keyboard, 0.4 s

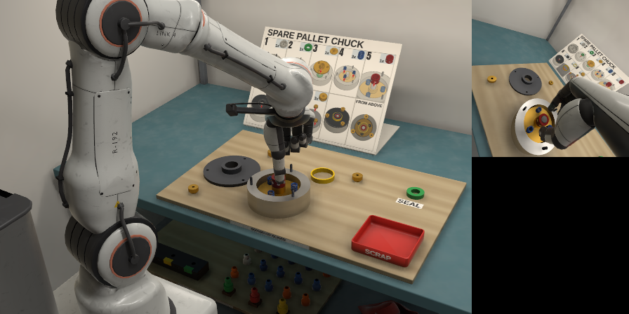R 61 673 1147, 0 100 0, 5 0 100, 26, tips 21 33 177, 21 100 178, 9 61 105, -14 57 94, -31 56 84. Base. Camera 776, -3 49 87, 100 6 0

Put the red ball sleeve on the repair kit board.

> f7 w1
